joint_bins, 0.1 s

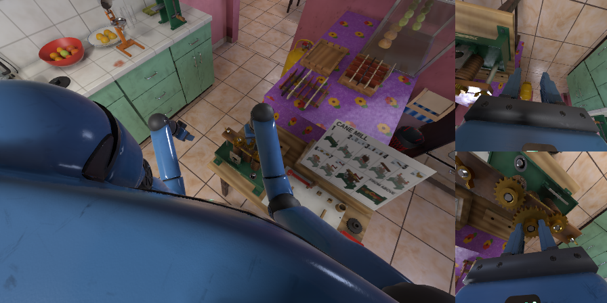R joints -36 25 90 -1 -109 5, 501 84 1056, 10 5 -99, -50 86 -1, 31. L joints 40 -3 116 21 -97 -49, 421 396 1014, 41 -11 -90, 26 97 0, 41. Torso joints 825. Base. Camera 89 26 1731, 41 19 -89, 41 -91 0

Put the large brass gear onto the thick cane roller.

128 128 126 128 129 128 47 128 128 128 128 128 128 111 128 128 128 128
